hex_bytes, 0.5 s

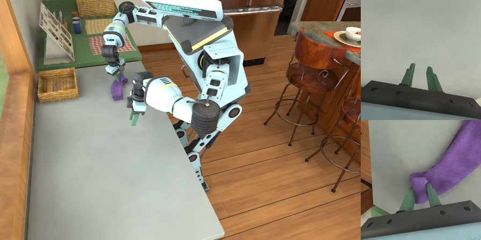R -314 910 1420, 17 96 23, -56 29 -78, 29. L -167 801 910, -24 97 -8, 30 0 -95, 30. Base. Camera 1741, 4 65 76, 100 -5 0

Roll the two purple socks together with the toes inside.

8048527E884E7EC80BD2B800800800800800800BA3800800800
